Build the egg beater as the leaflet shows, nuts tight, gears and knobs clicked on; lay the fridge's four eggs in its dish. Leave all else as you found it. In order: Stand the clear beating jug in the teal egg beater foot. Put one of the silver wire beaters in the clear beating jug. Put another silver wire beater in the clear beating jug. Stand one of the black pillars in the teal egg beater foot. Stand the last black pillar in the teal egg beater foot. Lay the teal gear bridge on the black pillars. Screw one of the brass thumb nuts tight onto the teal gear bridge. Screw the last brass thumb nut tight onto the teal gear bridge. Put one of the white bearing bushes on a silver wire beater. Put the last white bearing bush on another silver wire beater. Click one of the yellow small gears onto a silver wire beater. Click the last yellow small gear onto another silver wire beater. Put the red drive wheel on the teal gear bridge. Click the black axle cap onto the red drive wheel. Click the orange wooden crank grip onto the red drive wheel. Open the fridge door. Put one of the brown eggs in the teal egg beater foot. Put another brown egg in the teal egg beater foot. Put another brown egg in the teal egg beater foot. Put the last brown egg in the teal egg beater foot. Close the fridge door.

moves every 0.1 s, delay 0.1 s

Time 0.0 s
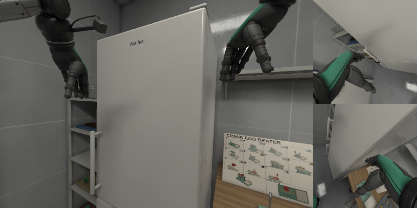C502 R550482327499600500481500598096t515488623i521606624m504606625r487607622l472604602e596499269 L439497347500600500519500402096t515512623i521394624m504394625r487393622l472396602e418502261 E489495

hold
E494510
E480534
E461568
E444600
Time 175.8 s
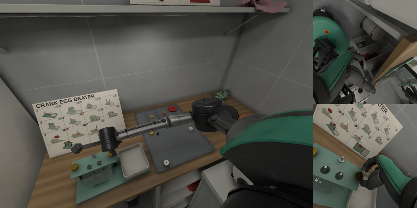C536 R449629338500600500466500594030t512524625i524569625m506569625r490540566l478539559e541567329 L414666254554482582494402482096t515512623i521394624m504394625r487393622l472396602e443602168 E466536

R494498475t510508500
R524500489
R539500507t501501500
R530501522t499500500m499494498
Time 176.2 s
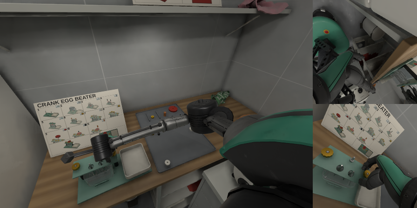C536 R447628330499600500465500594032t516524625i524569625m507575627r490540566l478539559e540568329 L415667254554481582494402482096t515512623i521394624m504394625r487393622l472396602e445602168 E466536

R506502524m499494498
R476500511m500499500e478499500
R460500492e462502497
R472499477m500501500
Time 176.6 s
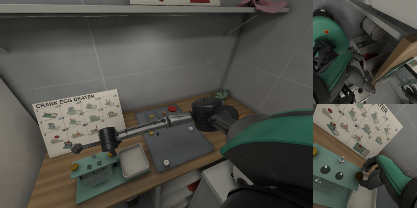C536 R447629337500600500466500594034t507520625i524569625m506569625r490540566l478539559e541566329 L414666254554482582494402482096t515512623i521394624m504394625r487393622l472396602e443602168 E466536

R493499475t510509500
R512500491t503504499
R519499510t501501500
R515499514
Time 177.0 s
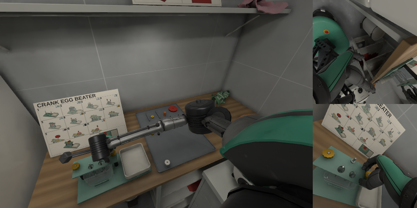C536 R446628331500600500465500594030t516525624i524569625m507571626r490540566l478539559e537568328 L415666254554481582494402482096t515512623i521394624m504394625r487393622l472396602e445602168 E466536

R507500506t499499500m500497500
R500500501m500499500
hold
hold
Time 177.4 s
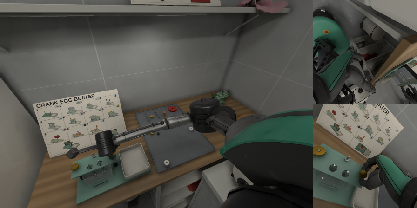C536 R448628333499600500466500594030t515524624i524569625m506569625r490540566l478539559e540567329 L414666253554481582494402482096t515512623i521394624m504394625r487393622l472396602e444602168 E466536

hold
hold
hold
R506501511500493500500
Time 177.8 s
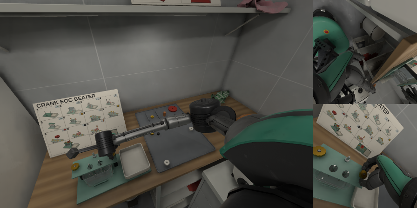C536 R448628334500600500466500594030t515524624i524569625m506569625r490540566l478539559e540567329 L414666254554481582494402482096t515512623i521394624m504394625r487393622l472396602e444602168 E466536

R507501518500486500500
R490501506500483500500
R472500486500484500500t500504500e481498500
R479499474500490500500t503507499e484500499
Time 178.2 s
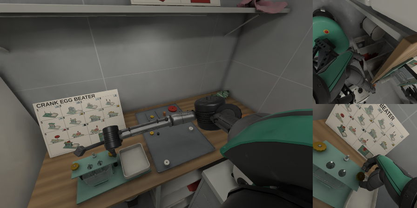C536 R447629336500600500449500586036t511518625i523569625m506569625r490540566l478539559e544565330 L414666254554481582494402482096t515512623i521394624m504394625r487393622l472396602e444602168 E466536

R500499476t505510499e502500500
R525501494t502503500e525497502
R535500514t500499500
R518501516500500500500
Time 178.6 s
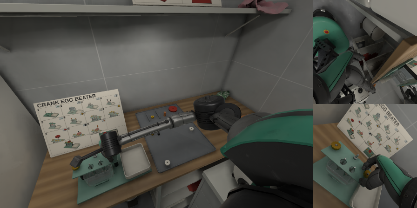C536 R450629331500600500444500583032t516526624i524570625m507576627r490540566l478539559e545565330 L415667254554481582494402481096t515512623i521394624m504394625r487393622l472396602e445602168 E466536

R494501506m499493498
R485500499i499494499m500499499
Ri500496499
Ri500499500m500501500
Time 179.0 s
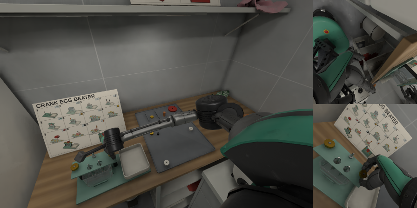C536 R448629333500600500444500583029t515524624i523569625m506569625r490540566l478539559e545565330 L414666254554481582494402482096t515512623i521394624m504394625r487393622l472396602e444602168 E466536

Ri500501500
hold
hold
R505500512
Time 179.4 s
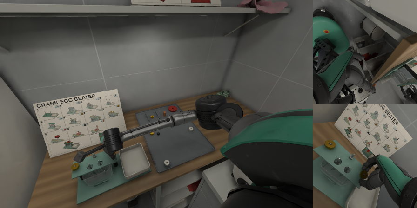C536 R448629333500600500444500583030t515524624i524569625m506569625r490540566l478539559e545565330 L414666254554481582494402482096t515512623i521394624m504394625r487393622l472396602e444602168 E466536

R506499520
R490499507
R473499485t500503500m500500501e472504498
R480499472t503507500e478504498
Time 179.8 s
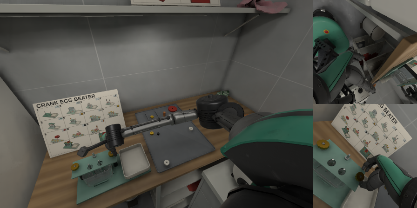C536 R447629337500600500444500583037t509517624i524569625m506569625r490540566l478539559e545564330 L414666254554481582494402482096t515512623i521394624m504394625r487393622l472396602e444602168 E466536

R501499474t507511499
R525501494t502504500
R535500514t501500500
R518501516t500498500m499495498
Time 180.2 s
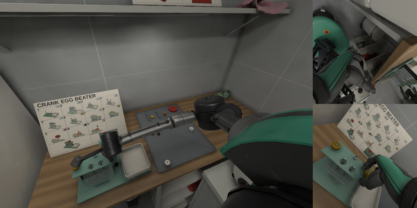C536 R450629331500600501443499582032t515526624i524570625m507576627r490540566l478539559e546565330 L415666254554481582494402481096t515512623i521394624m504394625r487393622l472396602e445602168 E466536

R494501506m500494498
R485500499i499494499m500499499
Ri500496500
R497500499i500499500m500501500
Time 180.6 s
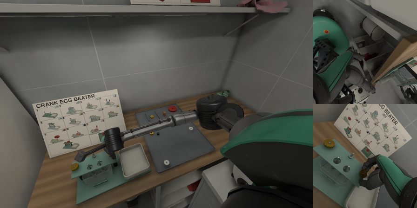C536 R449629333500600500444500583030t515524624i524570625m506569625r490540566l478539559e545565330 L414666253554481582494402482096t515512623i521394624m504394625r487393622l472396602e444602168 E466536

hold
Ri500501500
hold
hold
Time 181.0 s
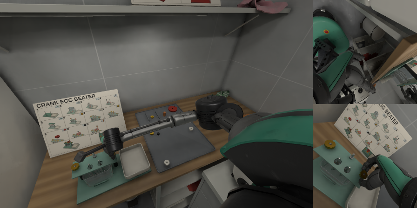C536 R448629333500600500444500583030t515524624i524569625m506570625r490540566l478539559e545565330 L414666254554481582494402482096t515512623i521394624m504394625r487393622l472396602e444602168 E466536

R499499500
R499498500
R500498500500498500500
R500499500500497500500t500502500i500498500m500498500
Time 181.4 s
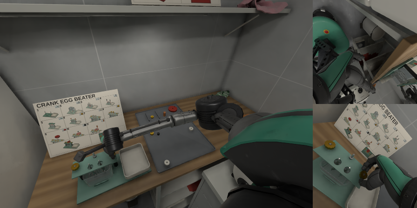C536 R448629334500600500444500583030t515524624i524569625m506570625r490540566l478539559e546565330 L414666254554481582494402482096t515512623i521394624m504394625r487393622l472396602e444602168 E466536

R500499500500497500500t500504500i500496500m500496500
hold
Rt499501500i500496500m500496500
R500500500500502500500t499499500i500496500m500501500
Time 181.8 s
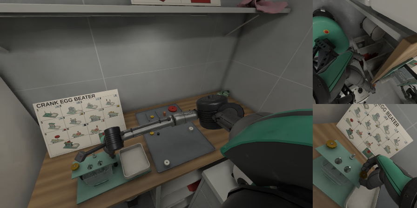C536 R448628333500600500441500581025t516526624i524566625m506567625r490540566l478539559e546564330 L414666254554481582494402482096t515512623i521394624m504394625r487393622l472396602e444602168 E466536

R500500500500512500500i500496500e491500500
R500501500500523500500t500501500i500501500m500499500
R500500500500529500500t501511498i499496499m500494499r500500499l501500499
R501500500500531500500t502517496i499493498m500491498r500500497l501500497
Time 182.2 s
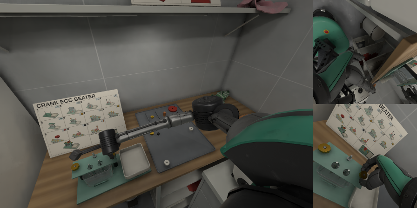C536 R448628334500600500455500589025t515525624i524563625m506567625r490540566l478539559e543565330 L414666254554481582494402482096t515512623i521394624m504394625r487393622l472396602e444602168 E466536

R501500500500531499500t501514497m500493498
R501500500500530499500t501515495i498492497m499491496r500500497l501500497
R501500500500530499500t501517495i498491497m499490496r500500497l501501498e474508491
R501500499501528500500t502520493i498490496m499489495l501501498
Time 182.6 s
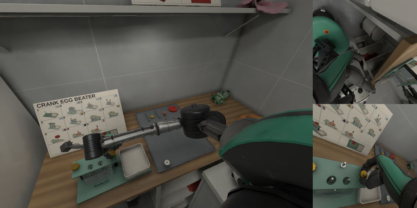C536 R448629334500600500502500600020t515529624i524562625m506566625r490540562l479539556e533571326 L415666254554481582494402482096t515512623i521394624m504394625r487393622l472396602e445602168 E466536

R501499499501519500500t502523492i498489496m500488495r500500497l500500498
Rt502518494i498491497m500490496l500500498
R502499499499500499500t501506499i499497499m500496499r500500501l500500501
R502498499499497500500t501499500i500501500m499500500
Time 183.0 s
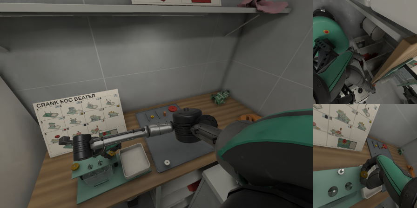C536 R448628334500600501525500597020t514529624i524562625m507566625r490540560l479540553e526573323 L415666253554481582494402482096t515512623i521394624m504394625r487393622l472396602e445602168 E466536

R502498499500493500500t500498500i500501500m499501500
R501498499500490500500t500498500i500501500m500501500
R501498500500492500500t500497500i500501500m500502500
R500498500t500495500i499505500m500504500r500500501
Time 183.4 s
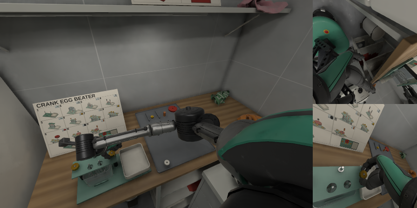C536 R448628333500600500516500599025t515527624i525566625m506568626r490540562l479540555e528572324 L414666254554481582494402482096t515512623i521394624m504394625r487393622l472396602e444602168 E466536

R500499500t500496500i499506500m500503500r500500502l500500502
hold
Ri500502500r500500502
Rr500500502l500500502
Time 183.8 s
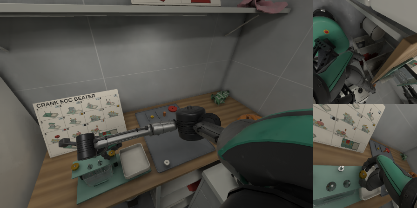C536 R448628334500600500514500599034t515523624i524571625m506571626r490540563l479540557e529572325 L414666254554481582494402482096t515512623i521394624m504394625r487393622l472396602e444602168 E466536

Rr500500502
hold
Rr500500501
R499501500l500499501
R499502501500497500500
R500502501500480500500
R500500501500466500500t500502500i500497500m500496499l501500500e528486512
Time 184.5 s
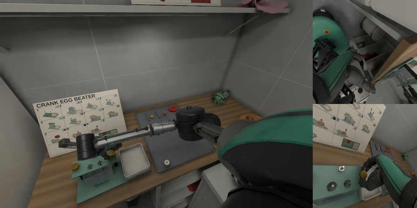C536 R448628334500600500514500599034t515522624i524572625m506571626r490540566l478539559e529572325 L414666254554481582494402482096t515512623i521394624m504394625r487393622l472396602e444602168 E466536

R501498500500473500500t500504500i500495500m500494499
R501497500500488500500i500495500
R500500499t500504500i500495500m500496500
R499501500500502500500i500495500m500496500
